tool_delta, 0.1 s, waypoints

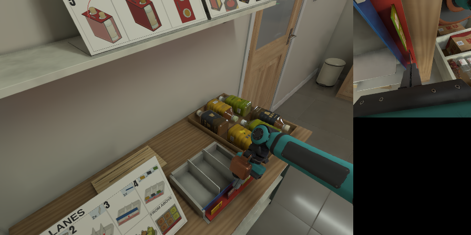R 193 699 411, -48 79 -39, 63 0 -78, 1. Camera 769, -4 63 78, 100 7 0

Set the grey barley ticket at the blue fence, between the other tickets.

R505500506500500500499
